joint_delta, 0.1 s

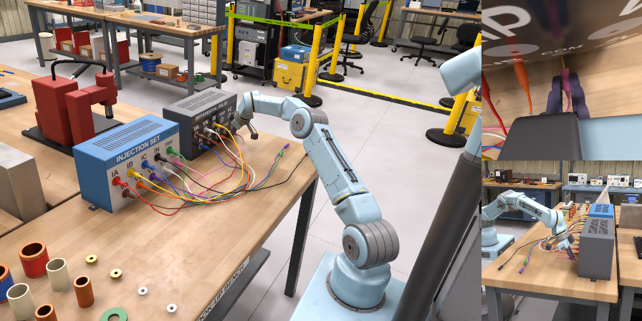R joints 41 59 19 47 -22 54 -46, 724 -408 933, 49 -13 -86, -2 -99 14, 11. Torso joints 447. Camera 37 811 1596, 40 -77 -50, -87 -49 6

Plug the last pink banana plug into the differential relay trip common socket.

R492510496477495515497489
